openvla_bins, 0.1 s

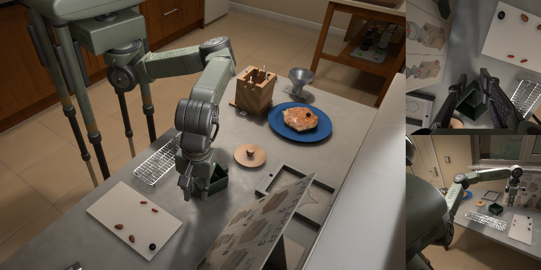R -16 146 759, -1 74 67, -95 -22 24, 27. Base. Camera 711, 1 -74 -67

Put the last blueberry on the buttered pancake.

115 137 118 128 128 128 57 128 128 128
